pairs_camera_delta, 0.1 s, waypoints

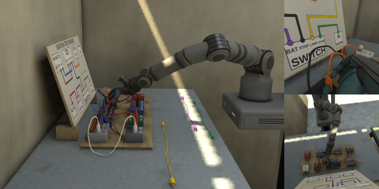R -153 38 1428, -65 76 0, -33 -28 90, 11, tips 15 22 91, 15 55 92, 6 37 56. Base. Camera 470, 1 -97 -26

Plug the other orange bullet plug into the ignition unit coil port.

position x=+2 y=-4 z=+1 rotation rx=+4.1 ry=-1.5 rz=-11.9 grip=-1 thumb thumb_x=+0 thumb_y=+1 thumb_z=+0 index index_x=+0 index_y=+0 index_z=+0 middle middle_x=+0 middle_y=+0 middle_z=+5 | base forward=+0 left=+0 turn_left=+0.0
